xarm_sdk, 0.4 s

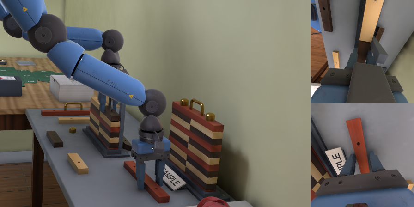R 554 -394 20, 6 0 -100, -100 -4 -6, 44. L 529 -40 137, 0 1 -100, 100 1 0, 29. Base. Camera 85 -1489 520, 38 90 -23, 93 -37 9
right.set_servo_cartesian([553.7, -393.7, 19.6, -176.5, -0.1, -87.7])
right.set_gripper_position(398)
left.set_servo_cartesian([528.8, -39.8, 136.9, 179.8, -0.4, 90.7])
left.set_gripper_position(263)
base.move(0.0, 0.0, 0.0)

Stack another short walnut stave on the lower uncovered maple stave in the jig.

right.set_servo_cartesian([553.9, -393.8, 19.4, -176.4, -0.1, -87.7])
right.set_gripper_position(37)
left.set_servo_cartesian([527.7, -40.1, 136.6, 179.4, 0.1, 90.8])
left.set_gripper_position(398)
base.move(0.2, 0.0, 0.0)
